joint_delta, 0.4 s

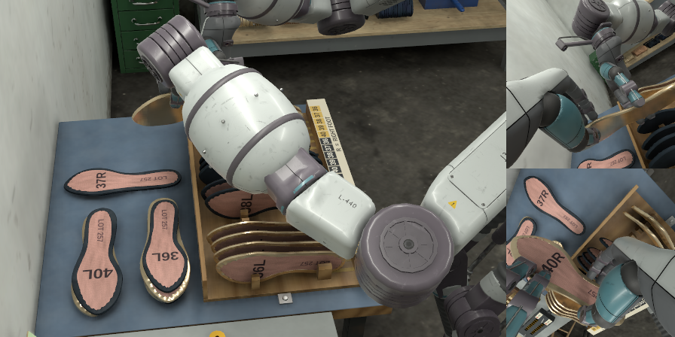R joints 57 35 -26 114 80 -95 132, 628 -56 187, -9 95 -28, 12 -27 -96, 53, tips 21 21 153, 30 95 154, 6 94 154. L joints 87 35 -58 98 94 -62 -33, 716 -35 231, 7 -24 -97, -9 96 -25, 14, tips 22 -38 153, 30 -72 155, 6 -73 154. Torso joints 478. Base. Camera 712 1062 993, -10 -75 -66, -99 12 1

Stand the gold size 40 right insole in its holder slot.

R500500500500500501500485t500521496i500488498m500490498 L500500500500500500500488t500495500i500508500m500508500 B500500500
